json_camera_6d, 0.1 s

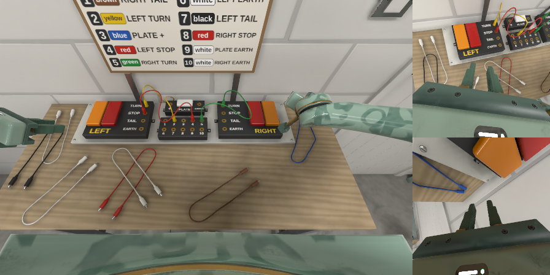R 326 -114 656, 27 -24 93, -83 -55 9, 26. L -395 -29 481, 25 -4 97, 91 36 -22, 26. Base. Head 0 57. Camera 605, 0 -54 -84
{"right": {"position": [0.326, -0.114, 0.656], "rotation": [-0.495, 0.798, 0.343, -0.827, -0.554, 0.095], "gripper": 0.026}, "left": {"position": [-0.395, -0.029, 0.481], "rotation": [0.335, -0.934, -0.124, 0.908, 0.356, -0.223], "gripper": 0.026}, "base": [0.000, 0.000, 0.000], "head": [0.002, 1.000]}

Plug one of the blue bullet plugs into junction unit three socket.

{"right": {"position": [0.352, -0.115, 0.667], "rotation": [-0.358, 0.859, 0.367, -0.896, -0.426, 0.124], "gripper": 0.026}, "left": {"position": [-0.396, -0.029, 0.481], "rotation": [0.335, -0.934, -0.123, 0.908, 0.355, -0.223], "gripper": 0.026}, "base": [0.000, 0.000, 0.000], "head": [0.001, 1.000]}
